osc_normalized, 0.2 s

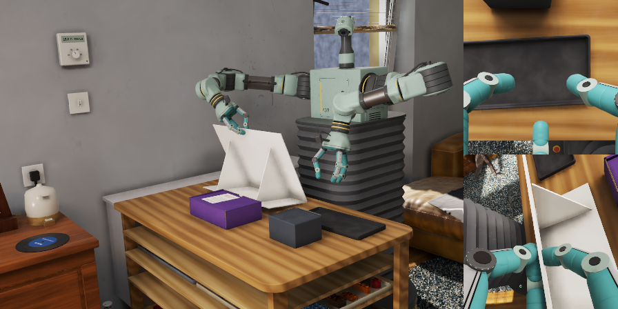R 477 -116 1013, -23 68 -69, 57 -49 -66, 0, tips 0 -9 144, 3 6 142, -7 -3 141. L 442 298 895, 31 0 -95, 47 -87 15, 59, tips 0 38 146, 33 -18 146, -33 -19 146. Base. Camera 1606 1416 1312, -56 -81 -20, -81 58 -6

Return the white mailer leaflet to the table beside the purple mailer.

[0.044, -0.002, -0.019, 0.000, 0.000, 0.000, 0.67, 0.000, 0.000, 0.000, 0.013, -0.021, -0.007, -0.018, 0.026, 0.023, 0.000, 0.000, 0.000, 0.000, 0.000, 0.000, 0.16, 0.000, 0.000, 0.000, 0.000, 0.000, 0.000, 0.000, 0.000, 0.000, 0.000, 0.000, 0.000]
